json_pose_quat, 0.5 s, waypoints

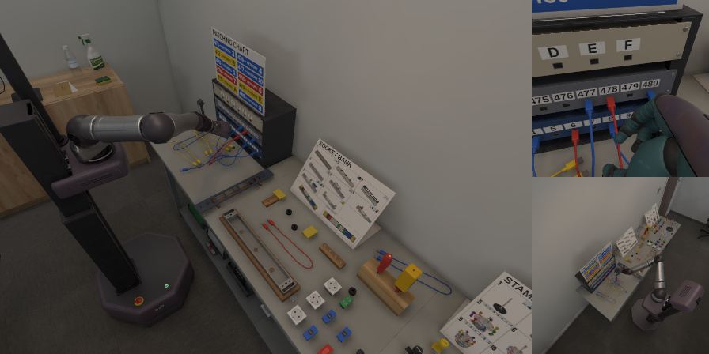R 621 27 983, 28 51 -81, 88 -47 1, 14, tips 15 27 124, 15 68 126, 6 43 74, -10 40 66, -22 39 60. Base. Camera 114 -1073 1842, 41 58 -70, 83 -56 2
{"arm": {"position": [0.621, 0.027, 0.983], "rotation": [0.154, -0.814, -0.493, -0.265], "gripper": 0.014, "thumb": [0.015, 0.027, 0.124], "index": [0.015, 0.068, 0.126], "middle": [0.006, 0.043, 0.074], "ring": [-0.010, 0.040, 0.066], "little": [-0.022, 0.039, 0.060]}, "base": [0.000, 0.000, 0.000]}

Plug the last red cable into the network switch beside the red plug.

{"arm": {"position": [0.598, -0.042, 0.994], "rotation": [0.225, -0.668, -0.671, -0.228], "thumb": [0.015, 0.026, 0.124], "middle": [0.006, 0.043, 0.075], "ring": [-0.010, 0.040, 0.065], "little": [-0.021, 0.039, 0.060]}}
